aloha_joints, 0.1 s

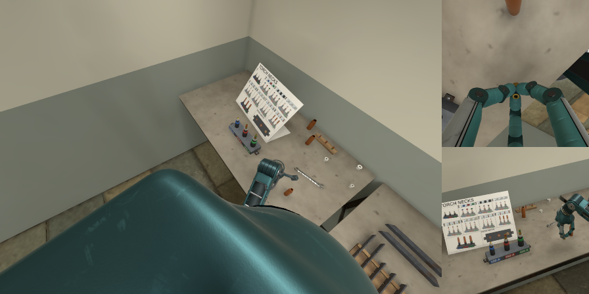R joints -23 0 117 -16 -81 -158, 412 109 88, 0 1 -100, -100 4 0, 4, tips 0 -9 152, 9 5 151, -11 6 152. Torso joints 787. Base. Camera 74 52 817, 34 40 -85, 76 -65 0
[-0.398, 0.001, 2.049, -0.272, -1.406, -2.751, 0.03, 0.000, -0.009, 0.152, 0.009, 0.005, 0.151, -0.011, 0.006, 0.152, 0.787, 0.000, 0.000, 0.000]

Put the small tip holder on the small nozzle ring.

[-0.396, 0.001, 2.048, -0.272, -1.406, -2.751, 0.00, 0.000, -0.002, 0.148, 0.000, 0.000, 0.146, 0.000, 0.000, 0.146, 0.787, 0.001, 0.000, 0.000]
